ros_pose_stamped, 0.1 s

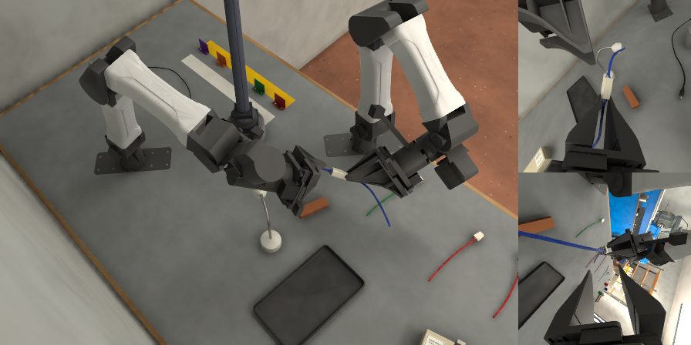R 258 145 196, -5 86 -51, -46 43 78, 45. L 245 220 159, 30 -84 -45, -79 5 -62, 13. Camera 726 56 967, -53 -3 -85, 5 100 -6
right_pose: {position: {x: 0.2580, y: 0.1454, z: 0.1963}, orientation: {x: -0.219, y: 0.841, z: 0.486, w: 0.095}}
right_gripper: {position: 0.0450}
left_pose: {position: {x: 0.2446, y: 0.2197, z: 0.1585}, orientation: {x: 0.465, y: -0.715, z: 0.508, w: 0.121}}
left_gripper: {position: 0.0128}

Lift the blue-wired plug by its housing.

right_pose: {position: {x: 0.2522, y: 0.1533, z: 0.1886}, orientation: {x: -0.226, y: 0.841, z: 0.483, w: 0.092}}
left_pose: {position: {x: 0.2446, y: 0.2197, z: 0.1587}, orientation: {x: 0.464, y: -0.715, z: 0.509, w: 0.120}}
left_gripper: {position: 0.0028}
